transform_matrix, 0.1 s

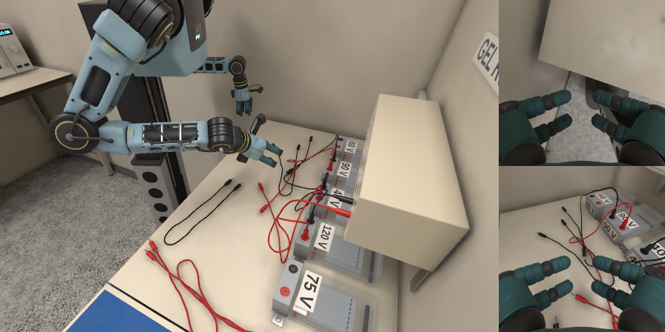R 331 -142 132, 58 54 -61, 69 -72 2, 24, tips 19 -20 109, 19 20 109, -19 20 109, -19 -20 109. L 223 247 57, 14 -1 -99, -6 -100 0, 24, tips 19 20 109, 19 -20 109, -19 -20 109, -19 20 109. Base. Camera 312 -768 580, -6 78 -63, 100 7 -2
right matrix: 0.429 0.694 0.578 0.331 0.432 -0.720 0.543 -0.142 0.793 0.017 -0.609 0.132; gripper: 0.024; thumb: 0.019 -0.020 0.109; index: 0.019 0.020 0.109; middle: -0.019 0.020 0.109; ring: -0.019 -0.020 0.109
left matrix: 0.989 -0.059 0.138 0.223 -0.058 -0.998 -0.013 0.247 0.138 0.005 -0.990 0.057; gripper: 0.024; thumb: 0.019 0.020 0.109; index: 0.019 -0.020 0.109; middle: -0.019 -0.020 0.109; ring: -0.019 0.020 0.109
base: 0.000 0.000 0.000

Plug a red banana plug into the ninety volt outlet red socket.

right matrix: 0.543 0.772 0.331 0.288 0.644 -0.636 0.425 -0.159 0.539 -0.018 -0.842 0.114; thumb: 0.019 -0.021 0.110
left matrix: 0.989 -0.059 0.138 0.224 -0.058 -0.998 -0.012 0.246 0.139 0.004 -0.990 0.057; middle: -0.019 -0.021 0.109; ring: -0.019 0.021 0.109
